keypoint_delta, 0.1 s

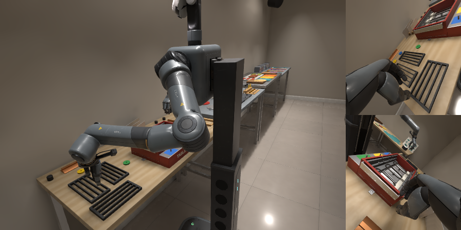R -56 483 1445, -4 100 -9, -46 -10 -88, 25, tips 17 26 124, 25 68 124, 6 68 124, -13 41 67. L -334 487 649, 0 100 0, 43 0 -90, 25, tips 16 -26 123, 25 -68 125, 6 -67 124, -13 -40 67. Base. Camera 656, -2 33 94, 100 6 0

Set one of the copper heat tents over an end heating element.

R501499499498500496502501504t500499500i500500500m500500500r500500500 L502500499497500504501500496t500500500i500500499m500500500r500500500 B549499464
